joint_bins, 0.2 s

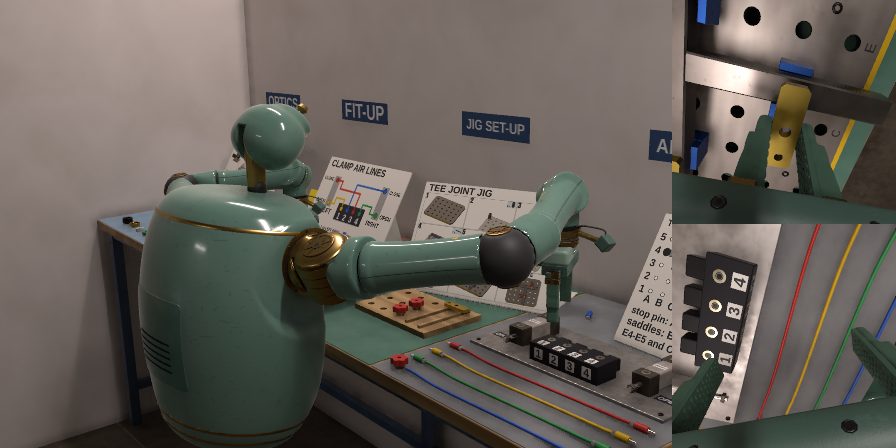R joints 127 69 -108 96 -121 119 -131, 480 -424 172, 0 -1 -100, -89 -45 0, 110. L joints 103 75 -88 111 131 -116 -17, 442 390 113, 0 0 -100, -100 3 0, 22. Torso joints 271. Base. Camera -697 -1320 707, 58 78 -25, 80 -60 -4

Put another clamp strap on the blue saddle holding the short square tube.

128 128 128 128 128 128 128 255 126 128 128 128 125 131 127 0 128 128 128 128
